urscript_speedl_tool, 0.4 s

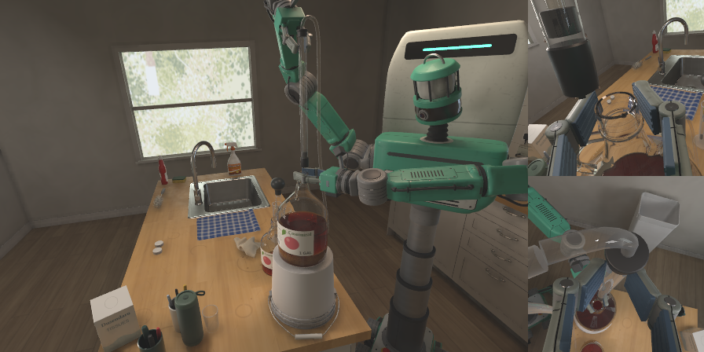R 98 -35 822, 20 66 -73, -96 0 -26, 21. L 98 315 814, -76 5 65, 65 0 76, 33. Base. Camera 1709, -2 36 93, 100 5 0

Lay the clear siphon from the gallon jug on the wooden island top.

speedl(in_tool([-0.062, 0.044, -0.035, -0.07, -0.01, 0.05]), a=5) # right
rq_move(255) # right
speedl(in_tool([0.000, 0.000, 0.000, 0.00, 0.00, 0.00]), a=5) # left
rq_move(205) # left
set_base([0.000, 0.000, 0.000])
